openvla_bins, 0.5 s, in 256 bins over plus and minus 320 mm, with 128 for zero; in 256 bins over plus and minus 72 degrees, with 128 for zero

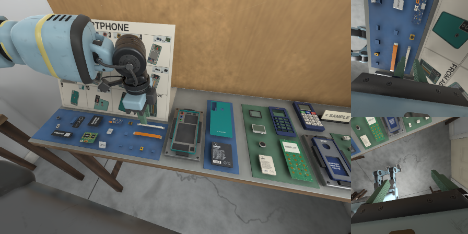R 433 121 67, 0 64 77, 96 21 -18, 110. L -100 1 482, 0 65 76, 16 -75 64, 22. Base. Head 16 50. Camera 414, 0 -64 -77

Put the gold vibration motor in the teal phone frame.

128 128 128 128 128 128 255 108 131 132 128 128 127 51 128 128 128 128 128
